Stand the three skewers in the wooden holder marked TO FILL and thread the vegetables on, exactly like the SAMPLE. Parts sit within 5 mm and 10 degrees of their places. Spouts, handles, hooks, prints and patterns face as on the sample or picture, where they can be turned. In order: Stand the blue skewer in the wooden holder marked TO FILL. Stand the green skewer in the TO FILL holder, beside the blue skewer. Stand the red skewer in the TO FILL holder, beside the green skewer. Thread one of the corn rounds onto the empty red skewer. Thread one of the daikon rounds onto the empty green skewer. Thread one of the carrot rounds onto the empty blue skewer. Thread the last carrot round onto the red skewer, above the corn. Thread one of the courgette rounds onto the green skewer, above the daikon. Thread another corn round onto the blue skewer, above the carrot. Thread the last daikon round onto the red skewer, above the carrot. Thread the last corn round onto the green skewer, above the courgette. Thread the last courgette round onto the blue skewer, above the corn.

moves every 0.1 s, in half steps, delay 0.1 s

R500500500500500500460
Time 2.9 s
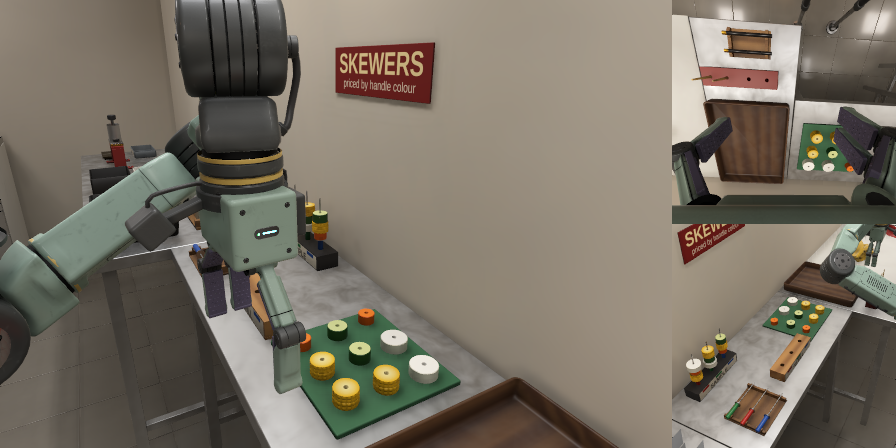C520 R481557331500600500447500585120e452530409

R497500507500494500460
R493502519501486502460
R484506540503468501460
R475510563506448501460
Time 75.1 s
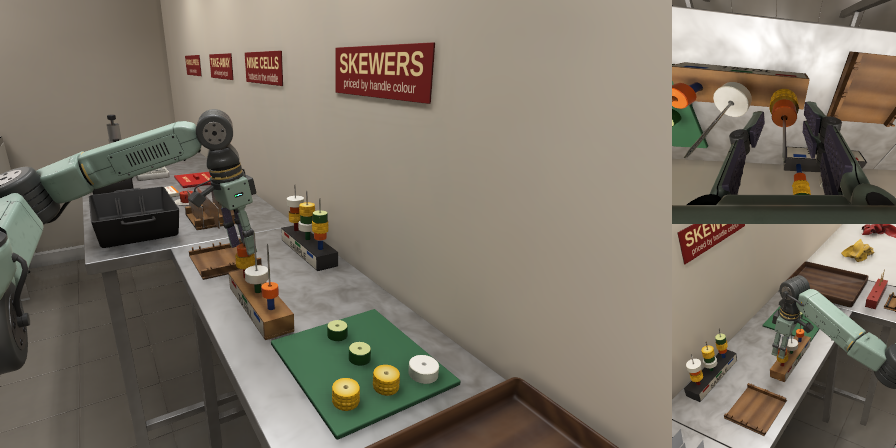C520 R450588467514598510444500583050e359556434

R554438509
R580448497
R596470478
R600494462
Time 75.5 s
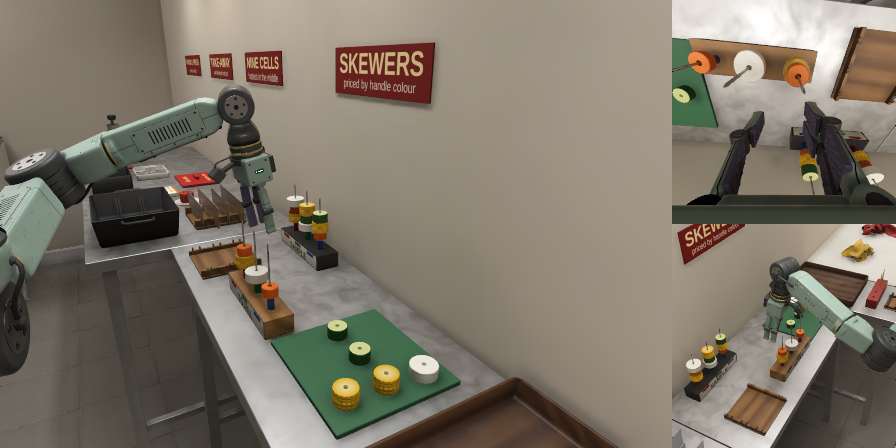C520 R463577467514599509444500583050e371549437

R592512447
R584524439
R580532432
R574536428
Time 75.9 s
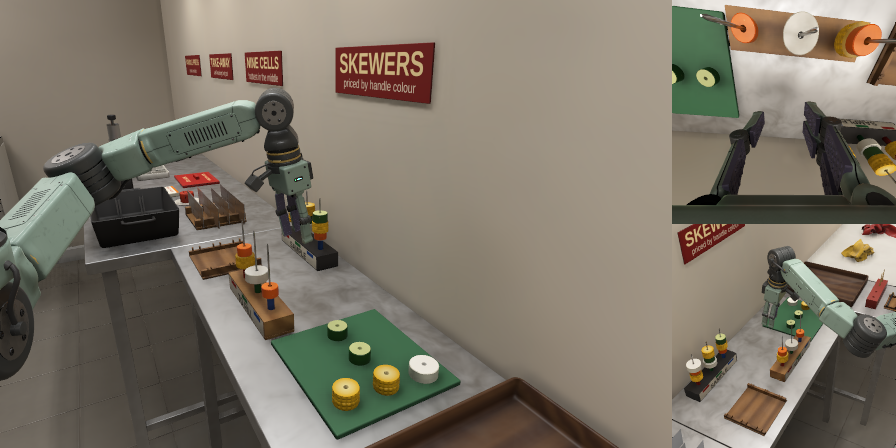C520 R482580456514599510444500583050e386546439

R567540424
R562544420
R555550417
R548556414
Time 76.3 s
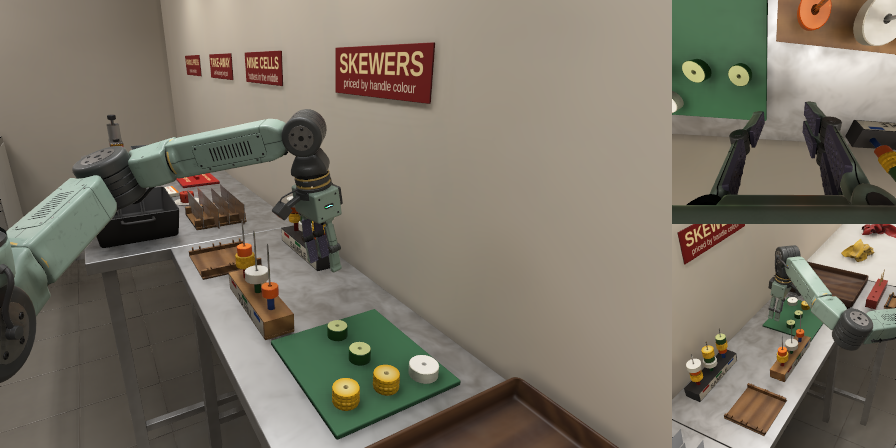C520 R496588440514599510444500583050e398548440

R531556421
R511554430
R497544449
R490530471
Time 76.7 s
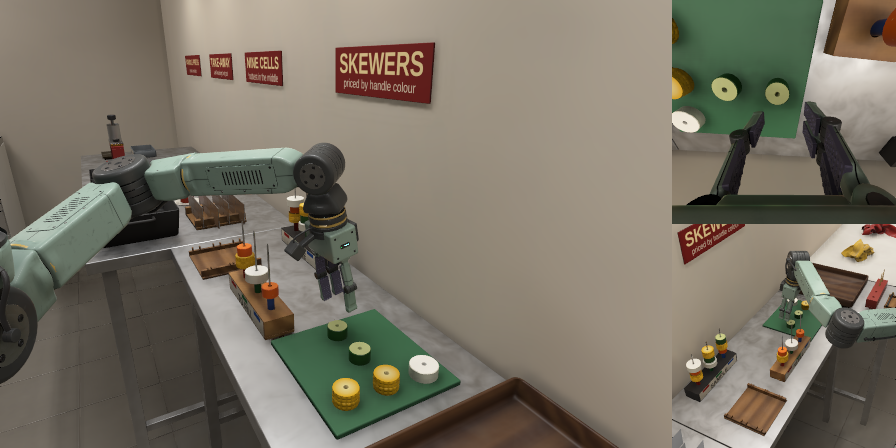C520 R501600424514599510444500583050e406551440

R490518485
hold
hold
hold
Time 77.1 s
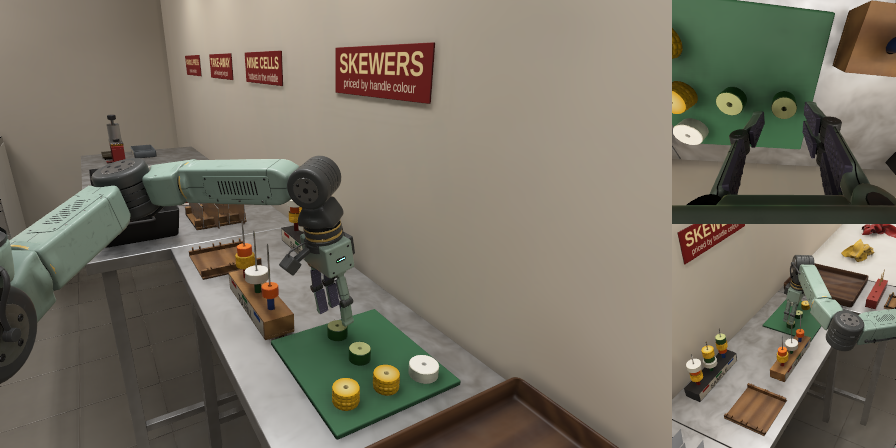C520 R500603421514599510444500583050e405553441

hold
R500506500
R500512500
R500522500
R499530503
